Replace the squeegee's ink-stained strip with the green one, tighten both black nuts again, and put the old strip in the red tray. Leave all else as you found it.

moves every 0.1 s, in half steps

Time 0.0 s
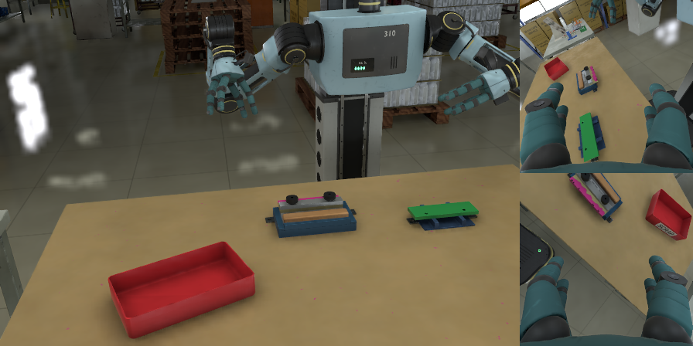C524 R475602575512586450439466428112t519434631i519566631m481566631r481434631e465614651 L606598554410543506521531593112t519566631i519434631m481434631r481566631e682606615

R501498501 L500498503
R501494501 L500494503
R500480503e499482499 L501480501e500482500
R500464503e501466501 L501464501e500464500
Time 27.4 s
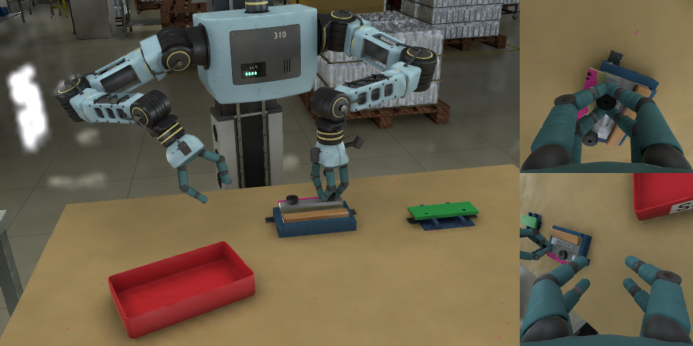C524 R465628515556581483421547461050t519467631i519533631m481533631r481467631e377590576 L532642530500600500552500415000t519505630i519494630m481493631r481506630e591582578

L501498501500366500500
L500498503500364500500e496514501
L500498503499364499500
L500498503500364497500
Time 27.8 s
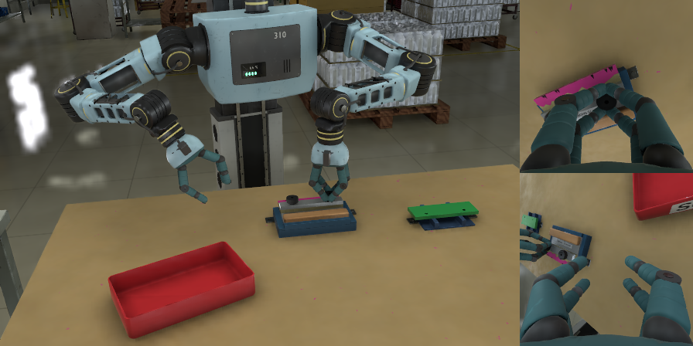C524 R465628515556581483421547461050t519467631i519533631m481533631r481467631e377590576 L532642530500600500598500480000t519505630i519495630m481493631r481506630e591584578

L500498503499366499500
L503498503499364499500e497514503
L503498503500364500500
L503498503500364500500
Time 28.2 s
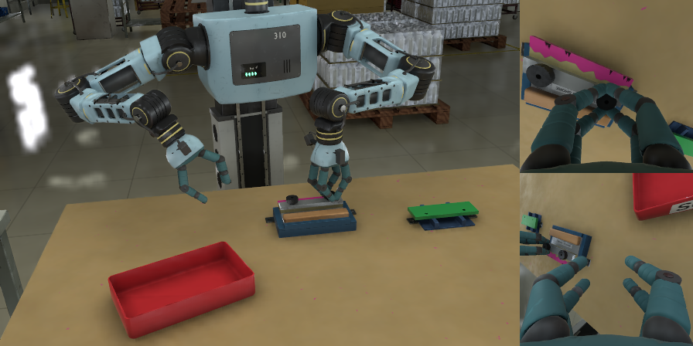C524 R465628515556581483421547461050t519467631i519533631m481533631r481467631e377590576 L532642530501600501581499558000t519505630i519495630m481493631r481506630e590587579

L501498501499364499500
L501498501499364499500
L501498501499364499500
L500498503499366499500e493516504
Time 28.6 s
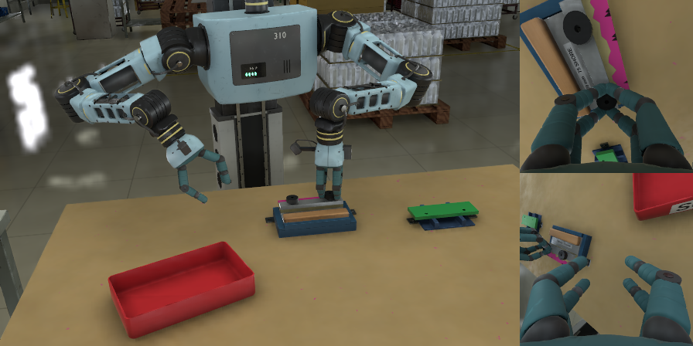C524 R465628515556581483421547461050t519467631i519533631m481533631r481467631e377590576 L532642530501600501512499599000t519505630i519495630m481493631r481506630e589591580

L500498503499366499500
L500498503499364499500
L501498504500364500500
L503498503499364499500
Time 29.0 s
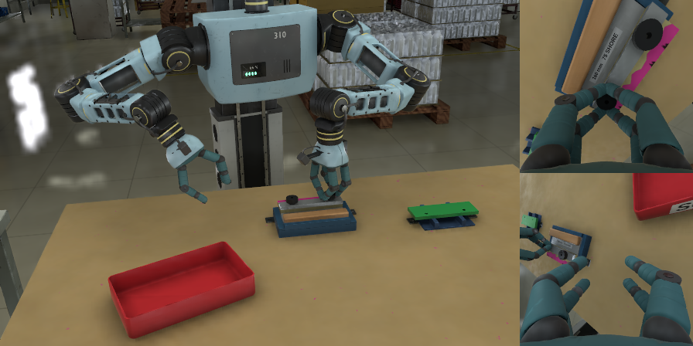C524 R465628515556581483421547461050t519467631i519533631m481533631r481467631e377590576 L532642530501600502435499576000t519504630i519495630m481493631r481506630e587595581

L503498503499364499500e490522507
L500498503499364499500
L500498503499366499500
L500498503499366499500
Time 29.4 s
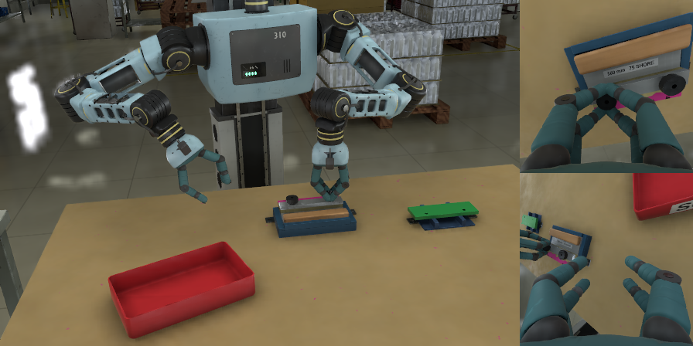C524 R465628515556581483421547461050t519467631i519533631m481533631r481467631e377590576 L532642530500600501400500504000t519504630i519495630m481493631r481506630e585600582

L500498503499390499500
L501498501500432500500
hold
Lt499495498i500508496m500510495r500491495
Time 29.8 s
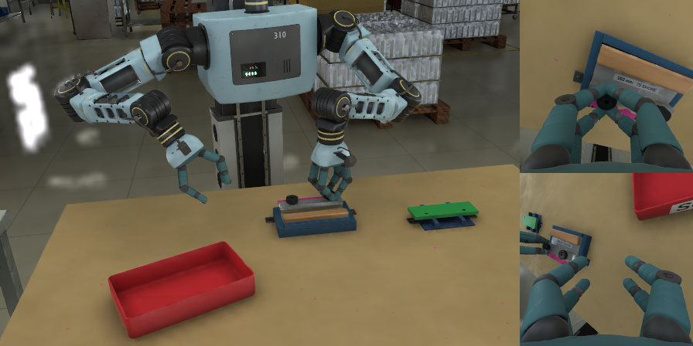C524 R465628515556581483421547461050t519467631i519533631m481533631r481467631e377590576 L532642530499600501410500456000t519504630i519495630m481493631r481506630e583603584

Lt499497499i500506498m500508497r500492497
hold
L500498503499504499500t499498499i500504498m500507497r500494497
L500498503500512500500t500503499i500499499m500501498r500500498
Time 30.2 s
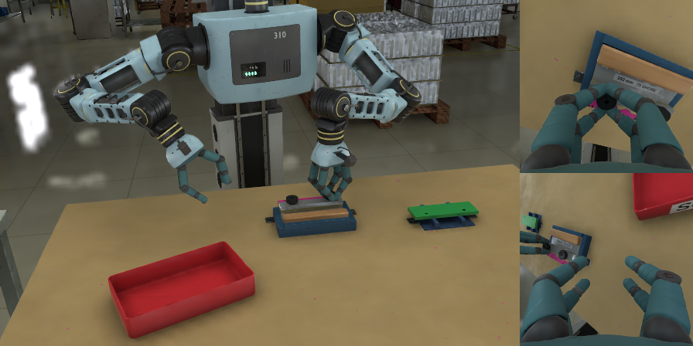C524 R465628515556581483421547461050t519467631i519533631m481533631r481467631e377590576 L532642530500600501410500457000t519505630i519494630m481493631r481507631e583603584

L500498503500540500500t500509501i500492501m500494500r500507500e509486495
L501498501499580501500t500510501i500490501m500492500r500508500
L501498501499614501500t499510502i500490501m500491501r500508501
L503498503500630503500r500506501
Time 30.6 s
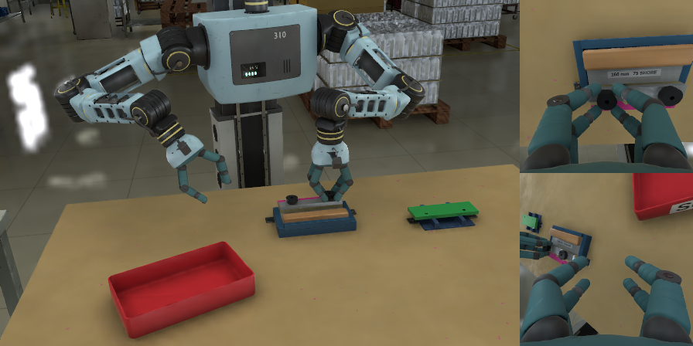C524 R465628515556581483421547461050t519467631i519533631m481533631r481467631e377590576 L532642530500600501400500505016t519516631i519484631m481485631r481515631e585600583

L503498503500634503500t500501500i500498500m500498500r500502500
L501498501500636503500e517470492
L500500503500636503500i500501500
L500498503500638503500
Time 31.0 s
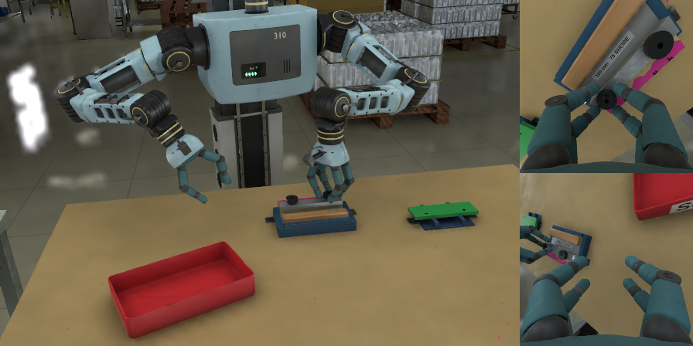C524 R465628515556581483421547461050t519467631i519533631m481533631r481467631e377590576 L532642530500600501436499577017t519516631i519483631m481484631r481516631e588595581

L501498501500636503500
L501498501498636504500
L503500503498636504500
L503500503500638503500e509474495
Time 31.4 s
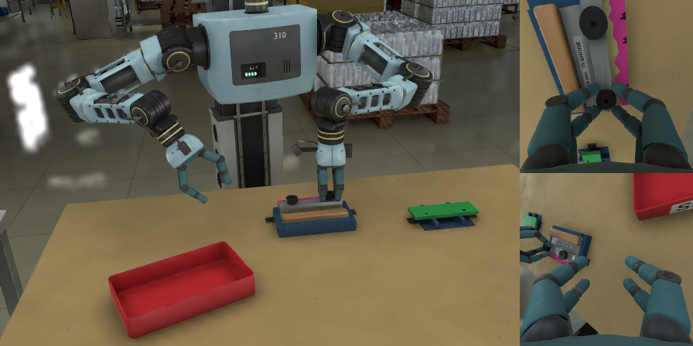C524 R465628515556581483421547461050t519467631i519533631m481533631r481467631e377590576 L532642530499600501514499599016t519516631i519484631m481484631r481516631e589592580

L501498501500638503500
L501498501500636503500
L500498503500636503500
L501500501499636501500
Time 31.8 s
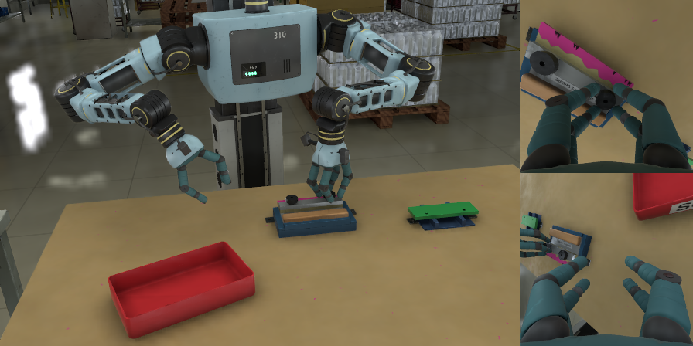C524 R465628515556581483421547461050t519467631i519533631m481533631r481467631e377590576 L532642530499600502583500556016t519516631i519484631m481484631r481516631e590588579

L501500501499638501500
L501500501500638503500e502480493
L501498501500636503500
L500498503500636503500
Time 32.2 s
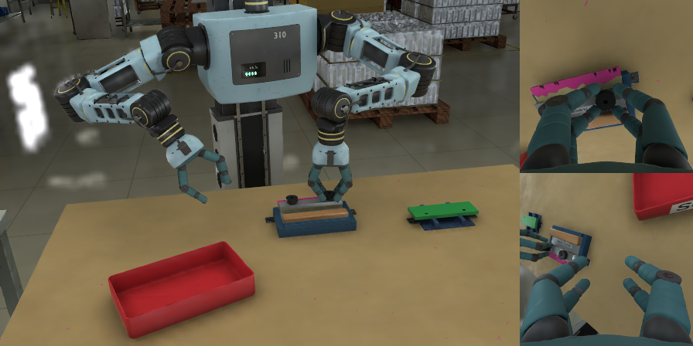C524 R465628515556581483421547461050t519467631i519533631m481533631r481467631e377590576 L532642530499600502597501477016t519516631i519484631m481484631r481516631e591585578

L500498503499636501500
L500498503498638504500
L501498501498636504500e502484496
L503500503500636503500
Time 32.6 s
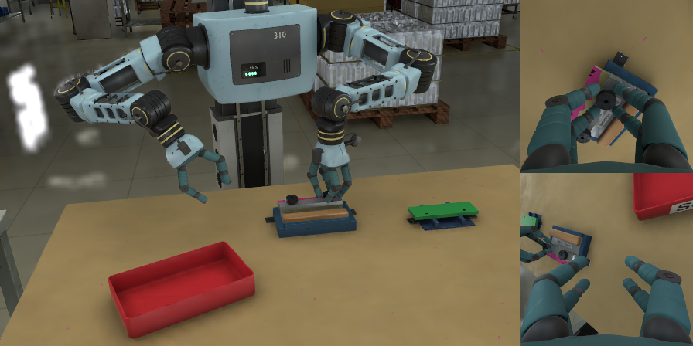C524 R465628515556581483421547461050t519467631i519533631m481533631r481467631e377590576 L532642530499600502548502412016t519516631i519484631m481484631r481516631e591582578

L503500503499636501500
L500498503499638501500
L500498503497638503500e503482497
L500498503500636503500
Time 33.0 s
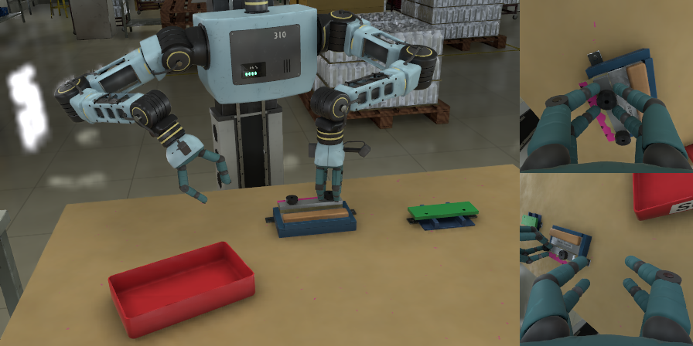C524 R465628515556581483421547461050t519467631i519533631m481533631r481467631e377590576 L532642530500600502467502406016t519516631i519484631m481484631r481516631e591580577

L501500501500612503500
L501500501499568501500
hold
hold
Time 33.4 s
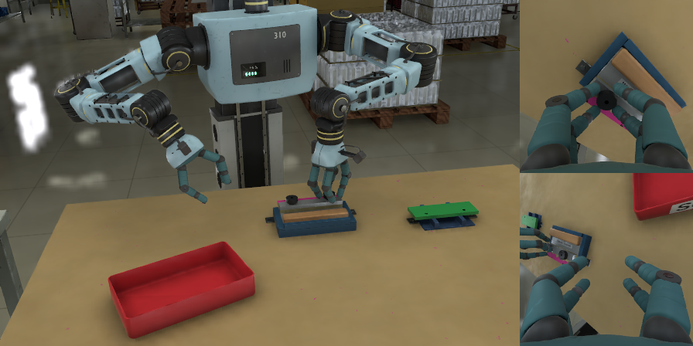C524 R465628515556581483421547461050t519467631i519533631m481533631r481467631e377590576 L532642530500600501433501426016t519516631i519484631m481484631r481516631e591578577

L503498503500500500500
hold
Lt500495500i500505500m500505500r500496500
L501498501500498500500
L500498503500496500500t500495500i500505500m500505500r500496500
L500498503500492500500t500495500i500505500m500505500r500496500
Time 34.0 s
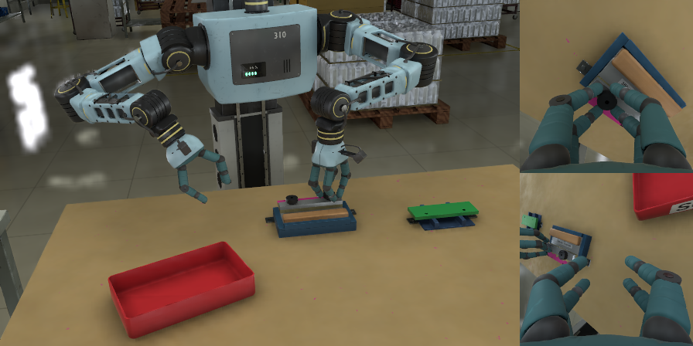C524 R465628515556581483421547461050t519467631i519533631m481533631r481467631e377590576 L532642530500600501433501425007t519512631i519488631m481488631r481513631e591578577

L500500503500486500500t500495500i500505500m500505500r500495500
L501500501500480500500t500495500i500505500m500505500r500495500
L501500501500456500500t500495500i500505500m500500499r500501500
L501500501499418499500t500497498i500505498m500506497r500495498
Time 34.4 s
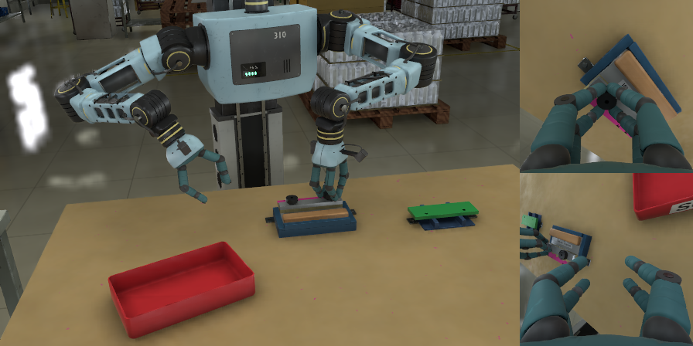C524 R465628515556581483421547461050t519467631i519533631m481533631r481467631e377590576 L532641530500600502444501417000t519508632i519492632m481490632r481511632e591579577

L501500501499386499500t500494496i500509495m500511495r500490495
L501500501499370499500t500492495i500512493m500515493r500486494e500510503
L501498501500366500500i500512494
L501498504501364499500
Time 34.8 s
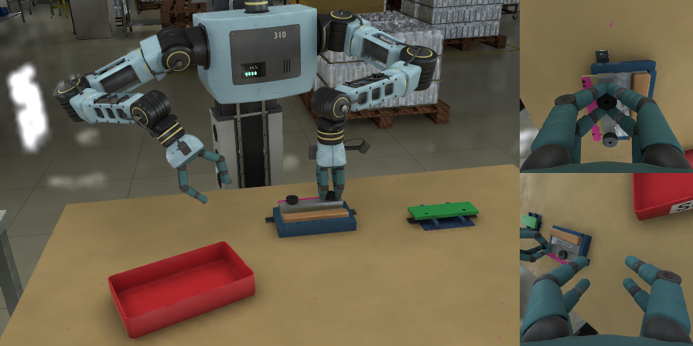C524 R465628515556581483421547461050t519467631i519533631m481533631r481467631e377590576 L532642530500600501513501401000t519506630i519494630m481493630r481508630e591581577

L501498504500364497500m500512495
L501498501500364497500
L501498501499364499500e499510501
L501498501499364499500
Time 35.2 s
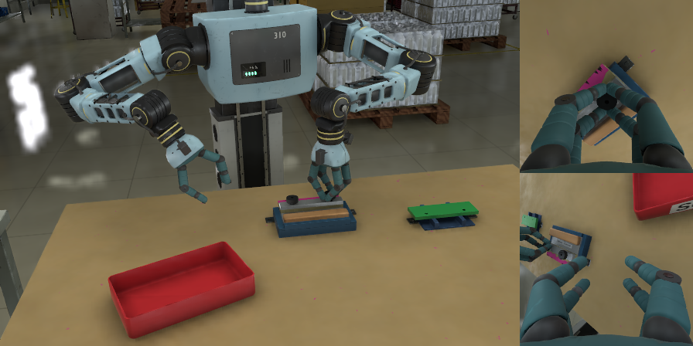C524 R465628515556581483421547461050t519467631i519533631m481533631r481467631e377590576 L532642530500600501582501443000t519506630i519494630m481494630r481508630e591584578

L501498501499364499500
L501498501500364497500
L501498504500364500500
L501498504500364500500
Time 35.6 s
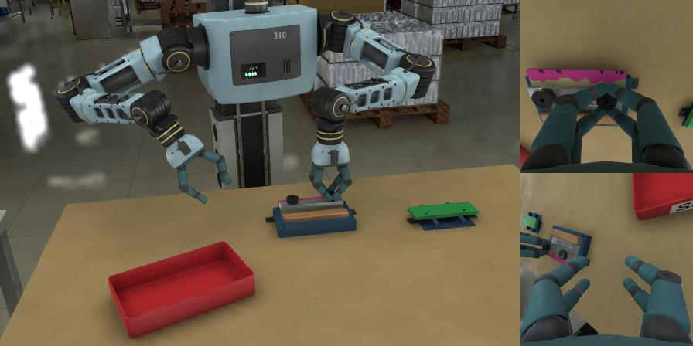C524 R465628515556581483421547461050t519467631i519533631m481533631r481467631e377590576 L532642530500600501598500521000t519506630i519494630m481494630r481508630e590586579

L501498504499364499500e496514504
L500498503500364497500
L500498503500364497500
L500498503500364500500
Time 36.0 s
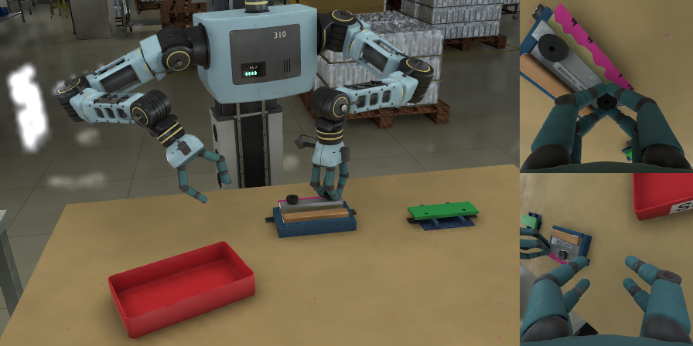C524 R465628515556581483421547461050t519467631i519533631m481533631r481467631e377590576 L532642530501600501550499586000t519506630i519494630m481494630r481508630e589589579

L503498503499364499500
L503498503499364499500e496516504
L503498503500364497500
L500498503499366499500
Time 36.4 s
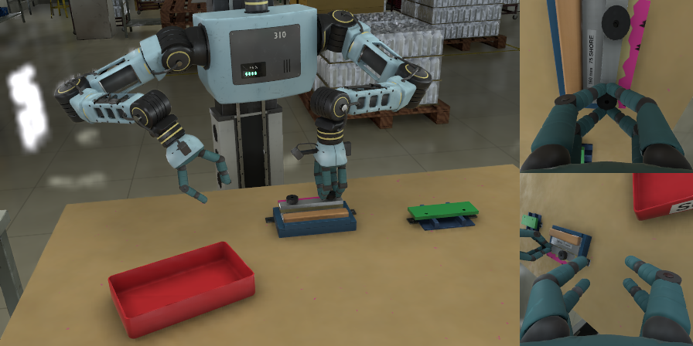C524 R465628515556581483421547461050t519467631i519533631m481533631r481467631e377590576 L532642530501600501470499595000t519506630i519494630m481494630r481508630e588593580

L500498503499366499500
L500498503499364499500
L500498503499364499500
L500498503500364497500
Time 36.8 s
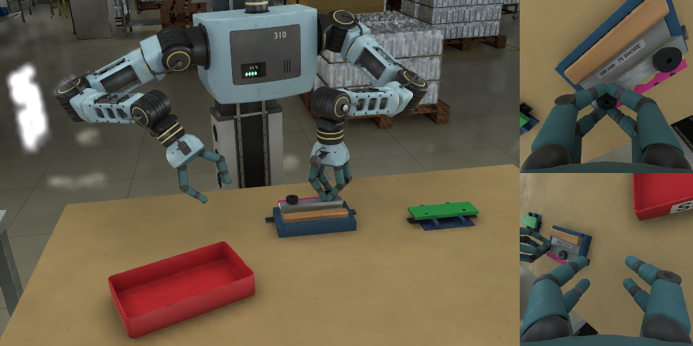C524 R465628515556581483421547461050t519467631i519533631m481533631r481467631e377590576 L532642530500600501410500543000t519506630i519494630m481494630r481508630e586598582

L501498501500364497500e487524506
L501498501499364499500
L500498503499390499500
L501498501500432500500
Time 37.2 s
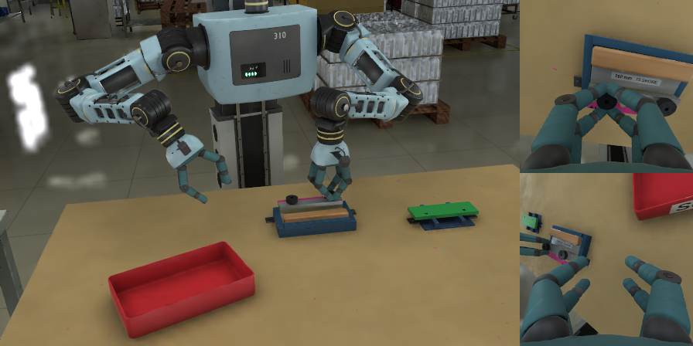C524 R465628515556581483421547461050t519467631i519533631m481533631r481467631e377590576 L532641530500600501406500466000t519506630i519494630m481494630r481508630e584602583

hold
hold
hold
hold
L500498503500506500500t499494498i500509496m500509496r500491496
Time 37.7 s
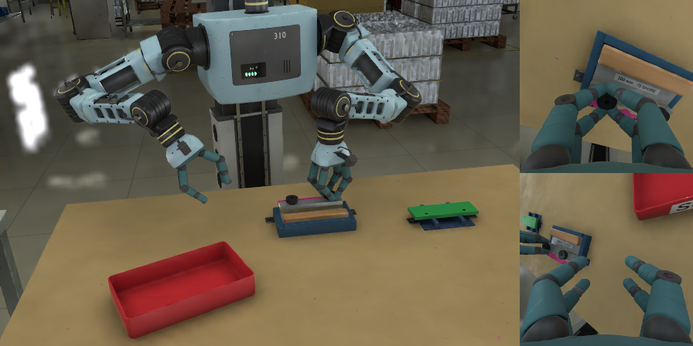C524 R465628515556581483421547461050t519467631i519533631m481533631r481467631e377590576 L532641530500600502411501455000t519506630i519494630m481494630r481508630e583603583

L501498504500512500500t499500499i500502498m500502498r500498498
L501498504500538500500t499507500i500493500m500493500r500505500
L501498501499578501500t500510501i500490501m500491501r500507501
L501498501499612501500t500510501i500490501m500490501r500507501e516472491
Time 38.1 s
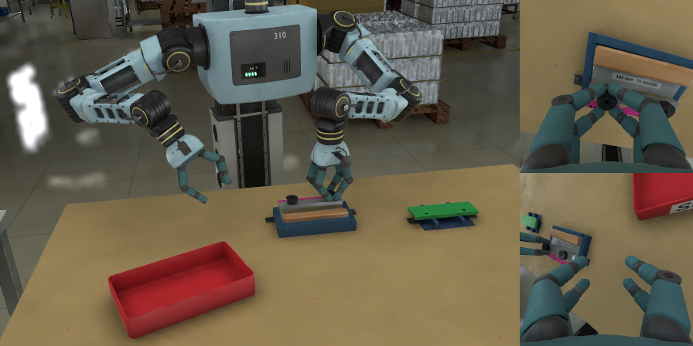C524 R465628515556581483421547461050t519467631i519533631m481533631r481467631e377590576 L532641530500600502403501474005t519511630i519490630m481489630r481512630e584602583

L501498501500630503500t500507501i500491501m500492501r500506501
L503498503500634503500t500502500i500497500m500497500r500503500
L503498503500634503500t500499500r500501500
L500498503500634503500i500501500m500501500r500499500
